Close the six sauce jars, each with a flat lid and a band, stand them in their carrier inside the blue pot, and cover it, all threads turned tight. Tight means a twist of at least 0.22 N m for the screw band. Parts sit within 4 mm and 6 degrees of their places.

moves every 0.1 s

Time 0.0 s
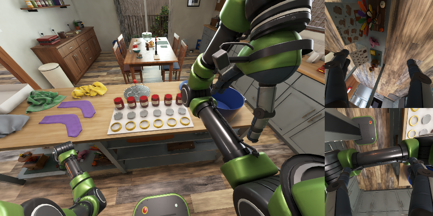C546 R543548294500600500488500599126t500425646i512574647m488574647e536573338 L342707312462588529505533406126t500575645i512426647m488426647e425657253

R501500499 L501499499
R501499499 L501498499
R501496499e500497500 L501495499e499496501
R501491499e501493500 L500491499e499491501
R501486498e501487500 L500485500e499485501
R502482498e501483500 L500481499e499480501
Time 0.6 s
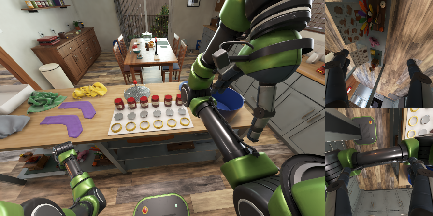C546 R543547294500600500488500599126t500425646i512574647m488574647e536573338 L342707312462588529505533406126t500575645i512426647m488426647e425657253

R502477498e501478500 L501476499e500476501
R502472499e501474500 L501471499e500473501
R501468499e500469500 L501467499e500472501
R501467499e500468500 L501466500e499472501
R501469499e500471500 L501468500e499472501
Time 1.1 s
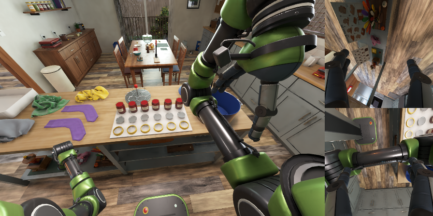C546 R543546294500600500488500599126t500425646i512574647m488574647e536573338 L342706312462588529505533406126t500575645i512426647m488426647e425658253

R501470499e500471500 L501469500e499472501
R501471499e500473500 L501470499e499472501
R501471499e500473500 L501471499e499472501
R501473498e500474500 L500472499e500472501
R502473498e501474500 L500471500e499472501
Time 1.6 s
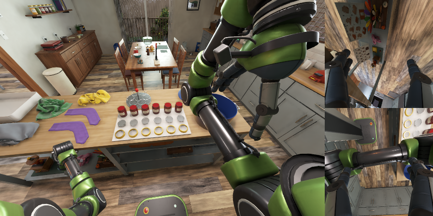C546 R543546294500600500488500599126t500425646i512574647m488574647e536572338 L342706312462588528505533406126t500575645i512430648m488432649e425658253

R502474498e501475500 L500470501m500495498e499472501
R502472499e501474500 L500468502i500495498m500491497e499472501
R502473500e500474500 L500468503i500490496m500487495e499472502
R502473500e500474500 L500468504i500486495m500484494e499472502
R502474499e500475500 L500470504i500482494m500482493e499472501
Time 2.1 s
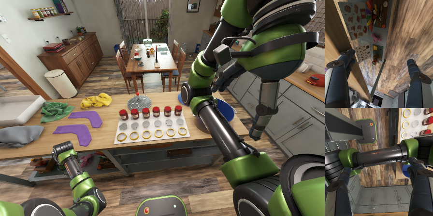C546 R543546295500600500488500599126t500425646i512574647m488574647e536572339 L342706311462588528506532405121t500575645i512438650m488436650e425658254

R502473499e500474500 L500469504i500480492m500480492e499472501
R502473500e500474500 L500469505i500478491m500478491e499472501
R502474500e501474500 L500469505i500476490m500477490e499472502
R502473500e500473500 L501470504m500501500e499472501
R502472499e500472500 L501471499i500501500m500508504e500472500
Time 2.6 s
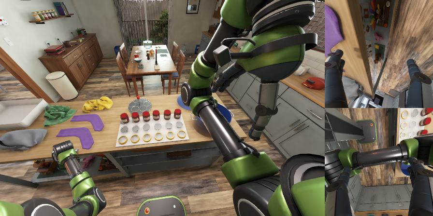C546 R543546295500600500488500599126t500425646i512574647m488574647e536573338 L342706312462588529505533406126t500575645i512415641m488418643e424658253

R501472497e500473500 L501471498i500509504m500510505e500472500
R501472497e500473500 L500471498i500510505e500472500
R501472497e500474500 L501472499e500472501
R501472499e501474500 L501472499e499472501
R502472499e501473500 L501471500e499472501
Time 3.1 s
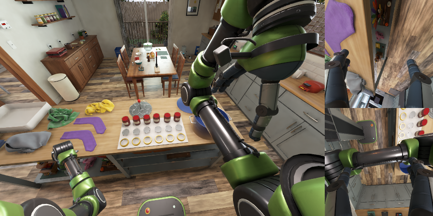C546 R543546294500600500488500599126t500425646i512574647m488574647e536572339 L342706312462588529505533406126t500575645i512425646m488425646e425658253

R502473499e501474500 L501472499e499472501
R502472499e501473500 L501471499e499472501
R501471498e500473500 L501471499e500472501
R501472498e500474500 L501471499e500472501
R501472498e500474500 L501471499e499472501
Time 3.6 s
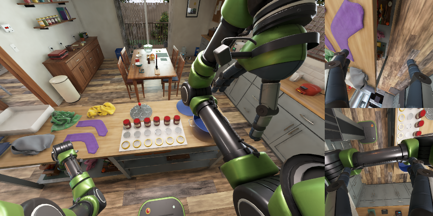C546 R543546294500600500488500599126t500425646i512574647m488574647e536571338 L342706312462588529505533406126t500575645i512426647m488425647e425657253

R502474499e501476500 L501473499e500472501
R502477499e501479500 L501476499e500472501
R502482499e501483500 L501481499e500475501
R502487498 L501486499e500482501
R501492498 L501491499e499490501
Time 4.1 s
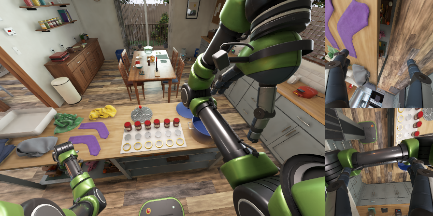C546 R544548294500600500488500599126t500425646i512574647m488574647e536573338 L342708312462588529505533406126t500575645i512426647m488425647e425658253

hold
hold
hold
hold
B501499500
B504494500
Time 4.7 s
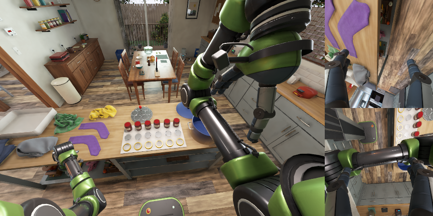C546 R543548294500600500488500599126t500425646i512574647m488574647e536573338 L342707312462588529505533406126t500575645i512426647m488425647e425657253

B511485500
B519474500
R508501504 B526465499
B532457499
B536451499
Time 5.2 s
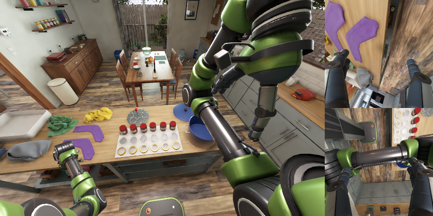C546 R545548295500600500488500599126t500425646i512574647m488574647e539573340 L343707314462588529505533406126t500575645i512426647m488425647e427657255

B539447500
B540446500
B539447499
B537450499
B533455499
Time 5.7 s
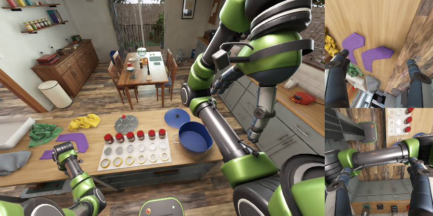C546 R543548294500600500488500599126t500425646i512574647m488574647e535573338 L341707312462588529505533406126t500575645i512426647m488425647e424657252

B529461500
B522469499
B515479500
B507490500
hold
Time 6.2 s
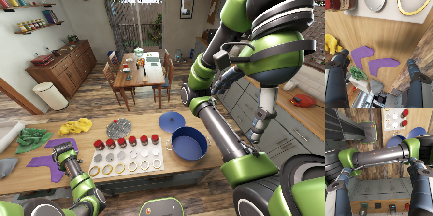C546 R543548293500600499488501599126t500425646i512574647m488574647e533572336 L341707311461588529505533406126t500575645i512426647m488425647e423657251

hold
hold
hold
hold
hold
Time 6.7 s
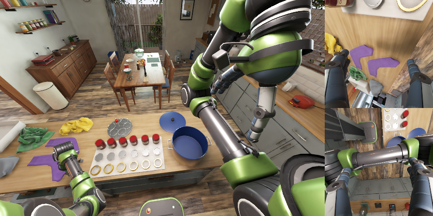C546 R544547295500600500488500599126t500425646i512574647m488574647e537573339 L342708313462588529505533406126t500575645i512426647m488425647e426657254

hold
hold
hold
hold
hold
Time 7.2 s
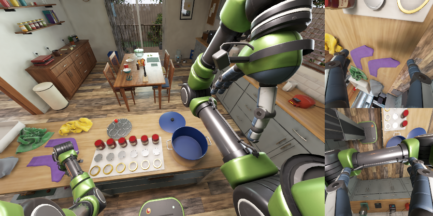C546 R543548294500600500488500599126t500425646i512574647m488574647e536573338 L342707312462588529505533406126t500575645i512426647m488425647e425657253

hold
R499503503493503501500t500501500i500499500m500499500 L511499502504501497500t500498500i500502500m500502500
R494507507486506503500t500510500i500490500m500490500 L522499504509502494500t500490500i500510500m500511500
R487513513474511504500t500512500i500488500m500488500 L537500506517503489500t500488500i500512500m500512500
R482518518465514506500t500511499i500489499m500489499 L549501510523503485500t500489500i500511500m500511500
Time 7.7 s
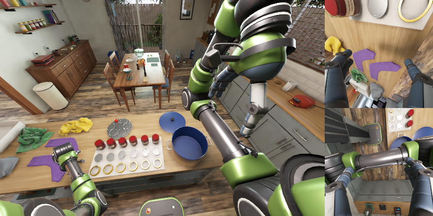C546 R542549295499600491491509599119t500431646i512567647m488567647e538580338 L345707313466588534506538408119t500569646i512432647m488433647e428658250

R477525524454517507500t500510499i500490499m500490499 L563502513531502480500t500489500i500511500m500511500
R473531530447519509500t500511500i500489500m500489500 L574503516536499475500t500489500i500511500m500511500
R471537533442521510500t500512500i500488500m500488500 L581503518540495472500t500489500i500511500m500511500
R470541534440521511500t500504500i500497500m500497500 L584503520541491470500t500497500i500499500m500499500
R469544534440522512500t500513500i500490500m500490500 L585503520540487469500t500492500i500505500m500506500
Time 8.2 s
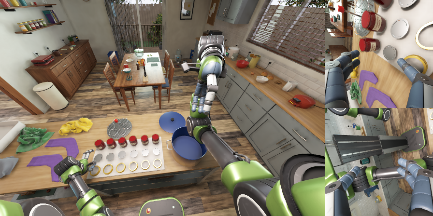C546 R529561306477564426510577563084t500449645i512550647m488550647e547618325 L376709322491566575527574438086t500552646i512449647m488449647e443662235

R467546534440522512500t500501500i500499500m500499500 L585503521538484467500t500498500i500503500m500503500
R465549535440524512500t500513500i500490500m500490500 L586504521535483465500t500496500i500503500
R463552536441526512500t500499500i500499500m500499500 L586504521531483463500i500504500m500503500
R461556537441529510500 L586505520527484460500t500490500i500507500m500507500
R459560538443531507500 L585505519523486458500t500499500i500502500m500502500
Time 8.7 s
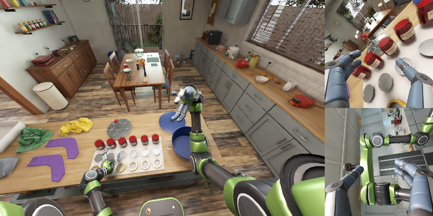C546 R513579321444485419502598480072t500455646i512544647m488544647e551651290 L411709333493527596572568486076t500546646i512453647m488454647e458660219

R458565539444533503500i500502500m500502500 L583506517517490456500t500493499i500505499m500506499
R457569539447535498500 L580507515512494456500t500504500i500499500m500499500
R458573537450537492500 L571507511507498459500t500503500
R460574535453537487500 L560506508504501465500i500498500m500497500
R464574533457537481500 L546504506502503473500
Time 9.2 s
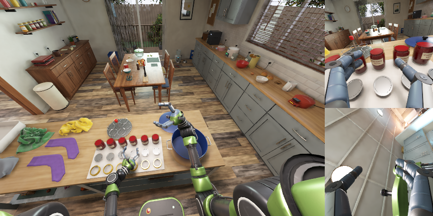C546 R497603338419447475481564425076t500453646i512546647m488546647e554662252 L440711339493514599597522503074t500546646i512455647m488455647e453659212

R469573532461537476500 L533503504501503481500
R475569530465535471500 L519503502500503489500
R481563528468533469500 L509502501
R486556527471531468500 L503502500500501498500
R490552527472529467500
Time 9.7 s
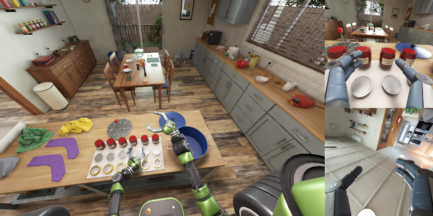C546 R485635354411489545454531417076t500453646i512546647m488546647e560661237 L451712341499514599600500500075t500547646i512454647m488454647e450660214

R491555526471527467500 L501500499
R491560524469525467500
R490569520466523468500
R490578515464521469500
R490585507462518471500
